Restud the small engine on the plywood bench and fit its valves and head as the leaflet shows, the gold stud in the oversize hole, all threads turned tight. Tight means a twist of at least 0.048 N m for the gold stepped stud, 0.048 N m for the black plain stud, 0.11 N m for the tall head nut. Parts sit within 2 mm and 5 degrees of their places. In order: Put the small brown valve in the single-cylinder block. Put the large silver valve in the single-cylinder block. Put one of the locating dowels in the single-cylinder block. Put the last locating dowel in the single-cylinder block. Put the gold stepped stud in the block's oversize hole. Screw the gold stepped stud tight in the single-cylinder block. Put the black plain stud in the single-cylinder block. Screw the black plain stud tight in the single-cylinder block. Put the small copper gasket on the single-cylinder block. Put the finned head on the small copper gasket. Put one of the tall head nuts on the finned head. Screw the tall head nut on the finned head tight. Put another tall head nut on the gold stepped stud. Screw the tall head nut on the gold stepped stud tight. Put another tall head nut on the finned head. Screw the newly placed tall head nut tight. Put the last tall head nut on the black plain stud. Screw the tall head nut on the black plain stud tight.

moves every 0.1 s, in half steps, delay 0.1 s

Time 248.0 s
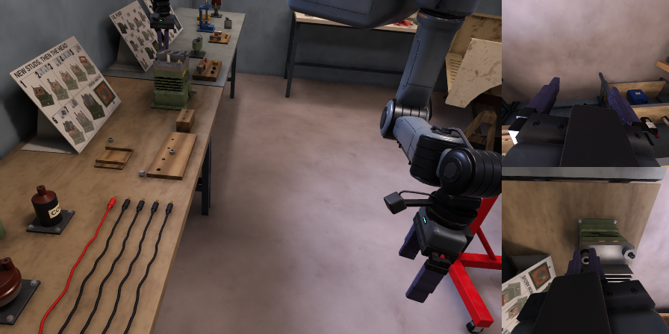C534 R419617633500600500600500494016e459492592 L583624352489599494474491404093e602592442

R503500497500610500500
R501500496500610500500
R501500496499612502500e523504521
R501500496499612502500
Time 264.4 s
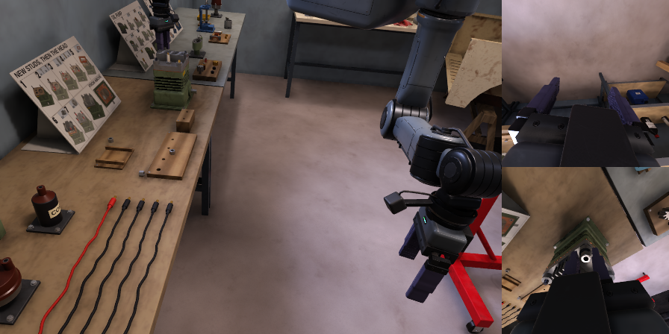C534 R418618632500600500532500595026e478513606 L583624352489599493474491404093e602592442

R500500500500388500500
R500500500500388500500
R500500500500388500500e486478496
R500500500500388500500
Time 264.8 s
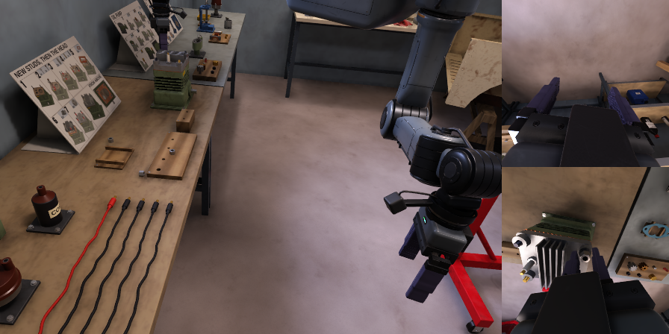C534 R418618632500600500448500585026e474506604 L583624352489599494474491404093e602592442

R500500500500388500500
R500500500500388500500
R500498500500390500500
R500498500499388502500
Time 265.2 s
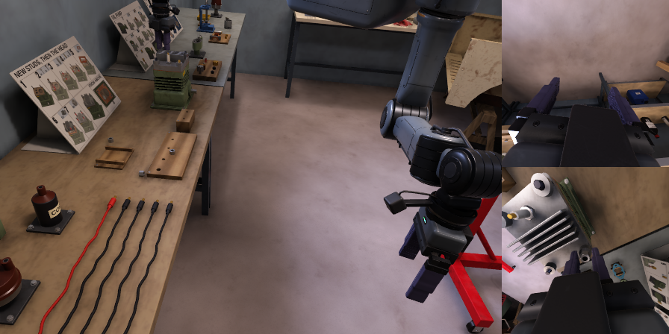C534 R418618632501600500401501515026e470501602 L582624352489599494474491404093e602592442

R500500500499388502500
R500500500500388500500e488486491
R498500499500388500500
R499500502500390500500
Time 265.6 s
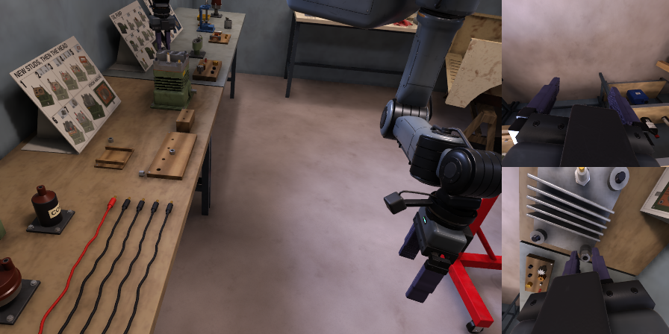C534 R418618632500600500425500434026e467497599 L583624352489599494474491404093e602592442

R500500500500388500500
R500500500499388502500
R500500500499388502500
R500500500500396500474
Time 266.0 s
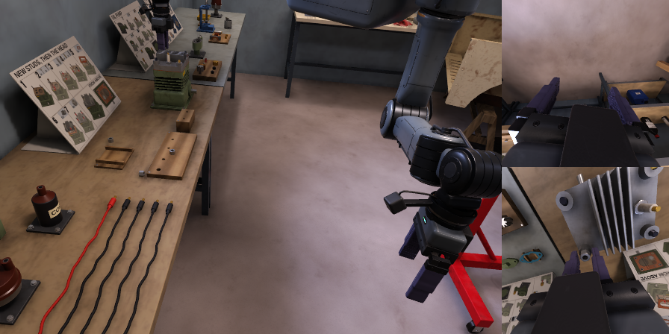C534 R418618632500600500502500400026e463494596 L583624352489599493474491404093e602592442

R500500500500436500500
hold
R500500500500498500500
hold
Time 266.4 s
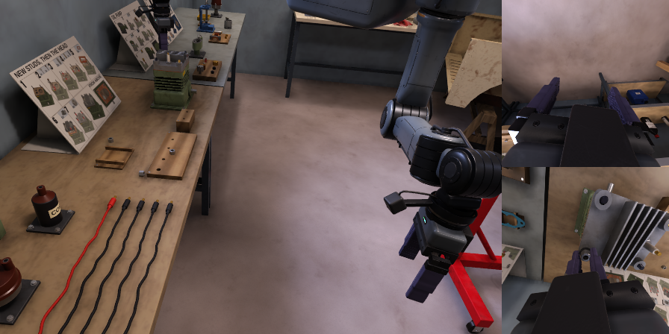C534 R418618632500600500540500408016e462494595 L583624352489599493474491404093e602592442

hold
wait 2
R499500502500548500500e514504510
R499500502500596500500
R499500502500610500500
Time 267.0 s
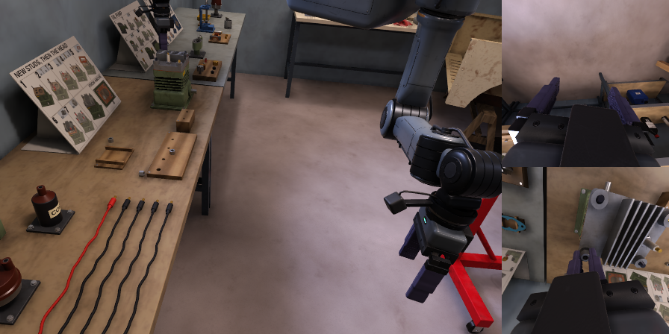C534 R418618632500600500515500401016e464495597 L582624352489599493474491404093e602592442

R500500500500610500500
R500500500500612500500
R500500500500610500500e519516515
R500500500500610500500
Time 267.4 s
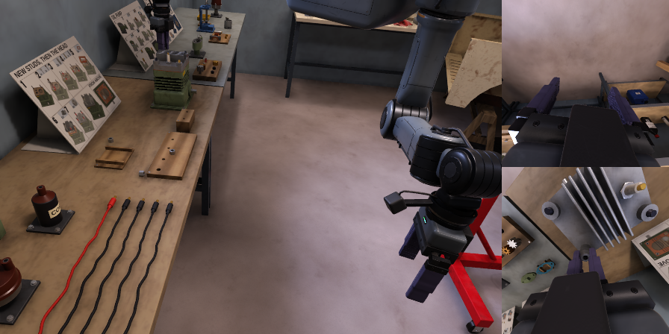C534 R418618632500600500435500424016e468497600 L583624352489599493474491404093e602592442

R500500500500612500500
R498500499500612500500
R499500498500610500500
R499500498500610500500e517522513
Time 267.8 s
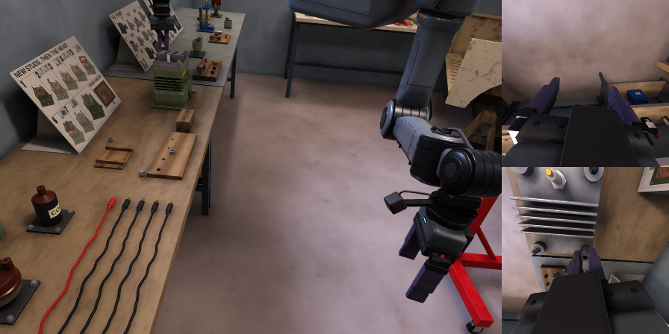C534 R418619632500600500400500500016e471501602 L583624352489599493474491404093e602592442

R498500499500610500500
R496500499500610500500
R496500499500610500500
R496500499499610502500e518530509
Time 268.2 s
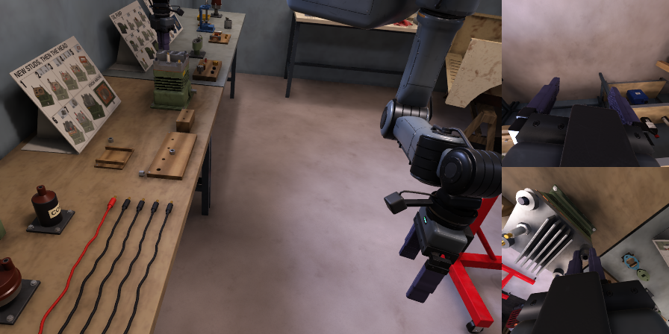C534 R419619632501600500435500576016e474506604 L583624352489599493474491404093e602592442

R496500499499610502500
R496500499500610500500
R496500501499610502500
R496500501499612502500
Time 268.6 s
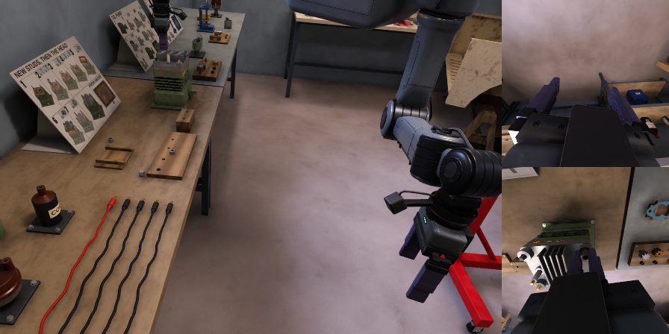C534 R419619632501600500514500599016e478513606 L583624352489599493474491404093e602592442

R496500501502610501500
R496500501501610502500
R496500501499610502500e515538500
R495500503500612500500
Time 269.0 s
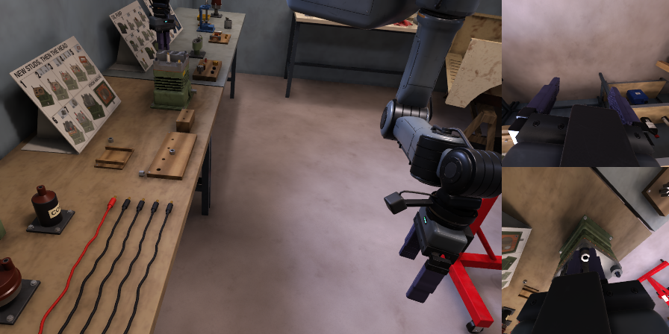C534 R419619632501600500584500554016e480520606 L583624352489599493474491404093e602592442

R495500503502604501510
R497500503501562502500
R497500503499520502500
hold
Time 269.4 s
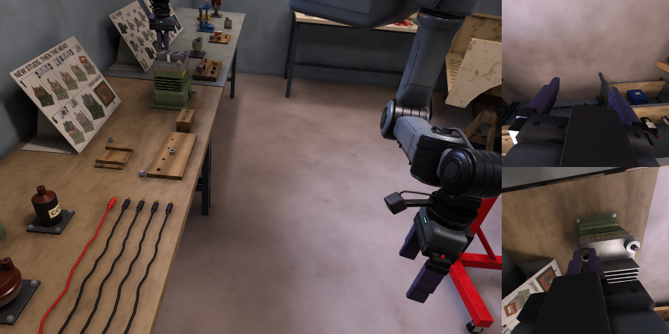C534 R418619632500600499600500496017e481524605 L583624352489599493474491404093e602592442

hold
R500500500
R500500500502492501500
R500500500502452501500
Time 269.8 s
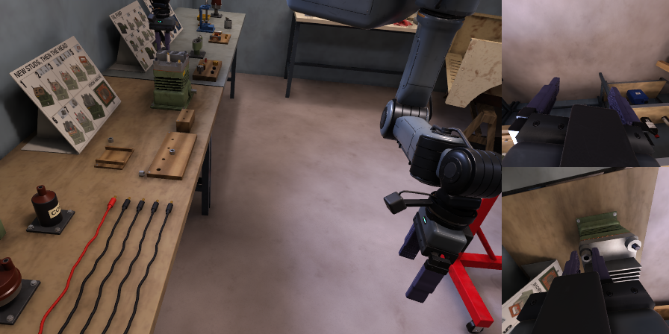C534 R418619632500600499600500497026e481524606 L583624352489599494474491404093e602592442

R500498500500408500500
R500498500500390500500
R500500500500388500500
R500500500500388500500
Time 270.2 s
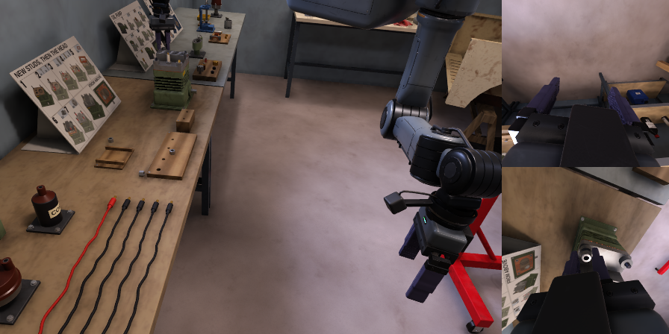C534 R418619632500600500579500561026e479517606 L582624352489599494474491404093e602592442

R500500500500388500500
R500500500500388500500
R500500500500388500500
R500500500500388500500e489476495
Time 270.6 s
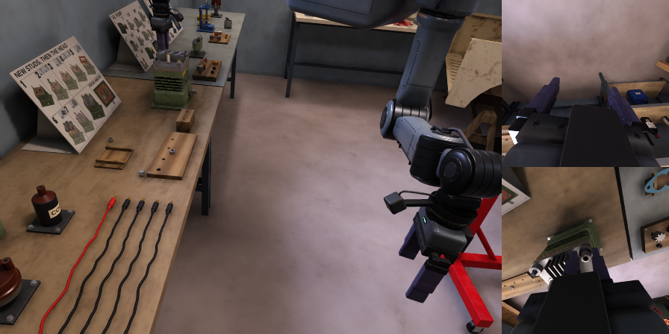C534 R418619632500600500504500600026e476510605 L583624352489599494474491404093e602592442

R500500500500388500500
R500500500500388500500
R500500500500388500500
R500500500500388500500
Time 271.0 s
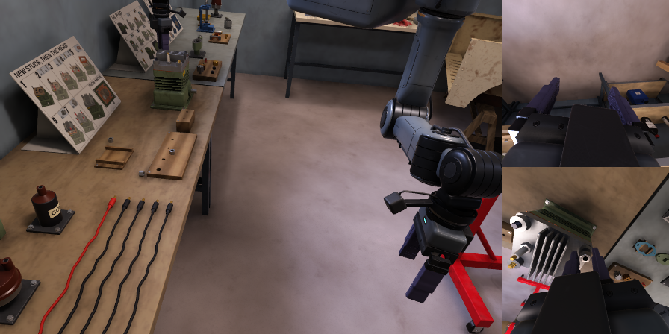C534 R418619632500600500426500567026e473504604 L583624352489599494474491404093e602592442

R500500500500390500500
R500500500500390500500e489482493
R499500502499388502500
R499500502499388502500
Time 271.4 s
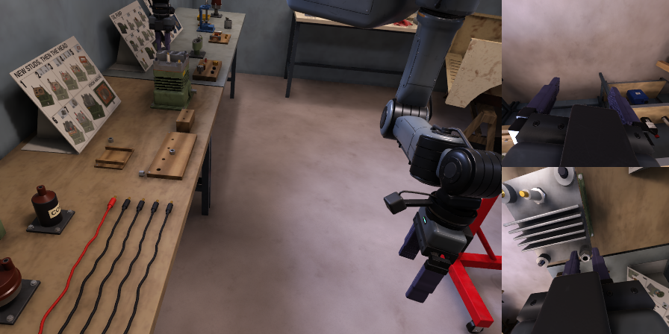C534 R418619632500600500401500487026e470500601 L582624352489599494474491404093e602592442

R500498500500388500500
R500500500502388501500
R500500500500388500500
R501500498500388500500
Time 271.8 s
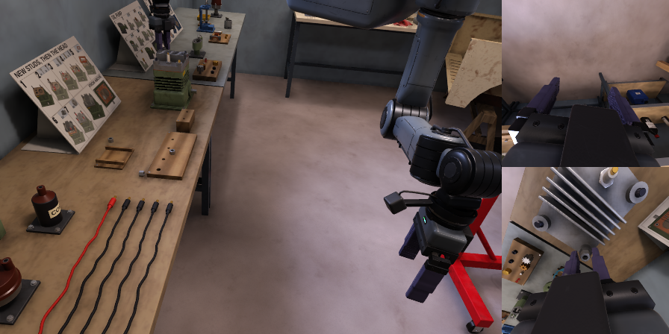C534 R418619632500600500446500416026e466496598 L582624352489599493474491404093e602592442

R498500499500388500500e488494491
R499500502500388500500
R500500500499396502474
R500500500500436500500
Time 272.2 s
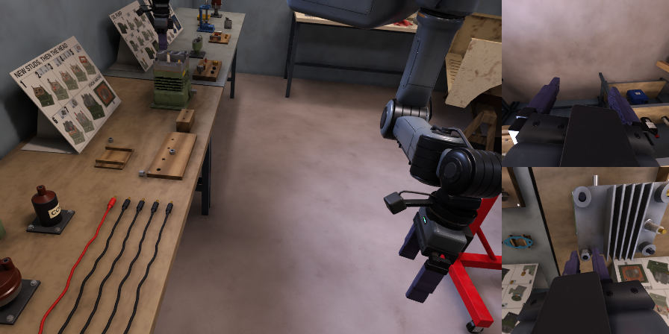C534 R418619632500600500529500404026e463494595 L583624352489599494474491404093e602592442

hold
R500500500500498500500
hold
hold
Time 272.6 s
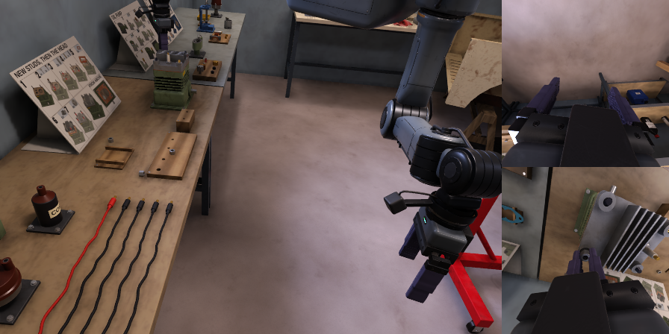C534 R418619632500600500546500411016e462494595 L583624352489599493474491404093e602592442

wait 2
R499500502500548500500
R499500502500596500500
R499500502500610500500
R500500500500610500500
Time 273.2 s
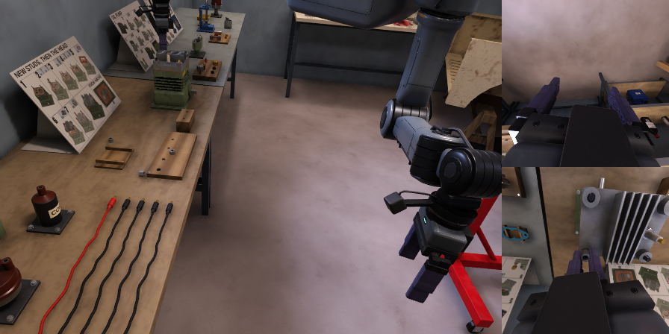C534 R418619632500600500501500400016e464495597 L583624352489599493474491404093e602592442

R500500500500610500500e523510516
R500500500500610500500
R500500500500610500500
R500500500500610500500
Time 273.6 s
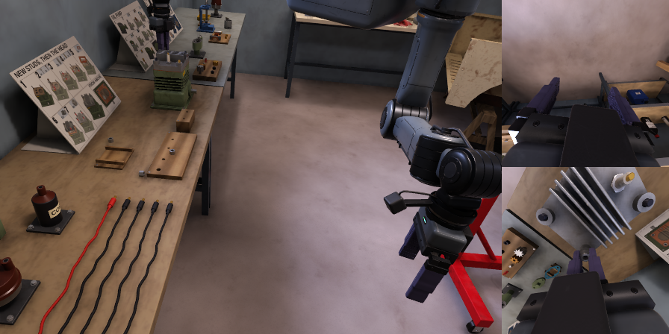C534 R418619632500600500425500434016e468498600 L583624352489599494474491404093e602592442

R499500498500612500500
R499500498500612500500e517520513
R499500498500610500500
R499500498500610500500
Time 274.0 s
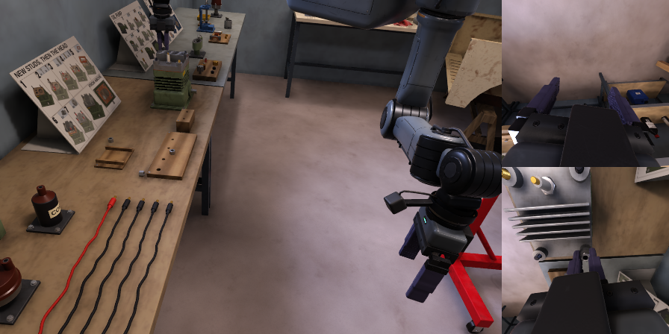C534 R419619632500600500401500514016e472502603 L583624352489599494474491404093e602592442

R496500499500610500500e516530510
R496500499500610500500
R496500499500610500500
R496500499500610500500
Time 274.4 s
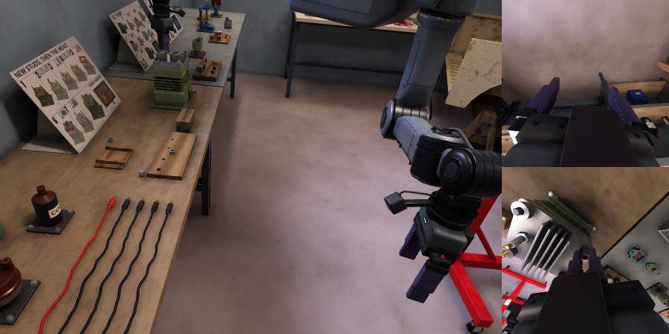C534 R419619632501600500446500584016e475508605 L583624352489599493474491404093e602592442

R496500499499612502500
R496500499499612502500
R496500501500610500500
R496500501500610500500
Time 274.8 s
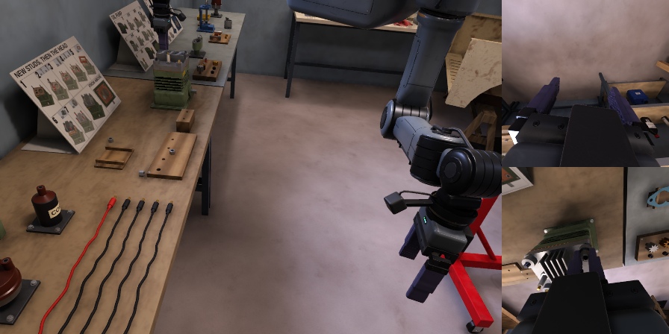C534 R419619632501600500529500596016e478514606 L583624352489599493474491404093e602592442

R496500501502610501500
R496500501502612501500
R495500503501612502500e510536501
R495500503501602502510
